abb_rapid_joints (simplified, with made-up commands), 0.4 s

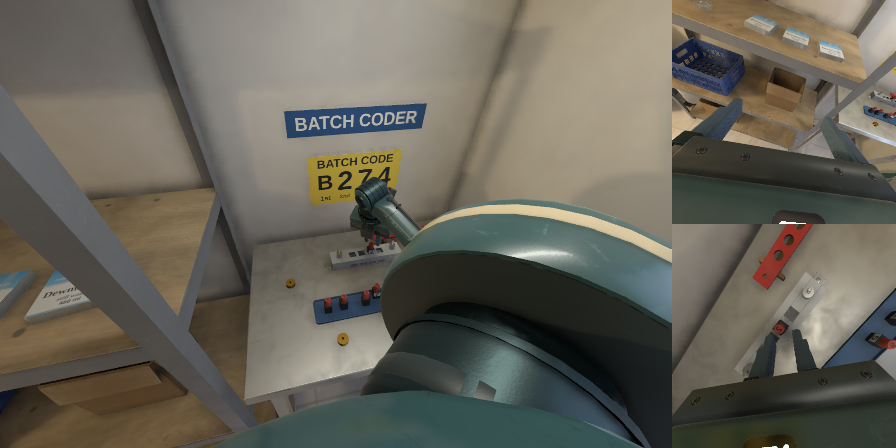R joints -2 39 21 105 23 -105 64, 356 -541 103, 9 -31 -95, -97 -24 -1, 24. L joints -25 35 75 141 -77 90 -17, 283 373 352, 76 -41 -49, -47 -88 2, 110. Torso joints 507. Base. Head -49 39. Camera 86 -64 596, 51 -59 -63, -75 -66 0
T_ROB_R: MoveAbsJ [-2.3,39.3,21.4,105.4,22.9,-105.0,63.9], v10, fine, tool0;
T_ROB_R: g_MoveTo 24.4;
T_ROB_L: MoveAbsJ [-25.4,35.2,75.4,140.8,-77.4,89.8,-17.1], v10, fine, tool0;
T_ROB_L: g_MoveTo 110.0;
Set_torso [506.9];
Set_base [0.0,0.0,0.0];
Set_head [-48.9,39.0];

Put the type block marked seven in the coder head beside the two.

T_ROB_R: MoveAbsJ [-23.1,41.1,31.7,119.2,40.1,-93.0,30.0], v300, fine, tool0;
Set_base [-0.2,0.0,0.0];
Set_head [-48.8,39.0];
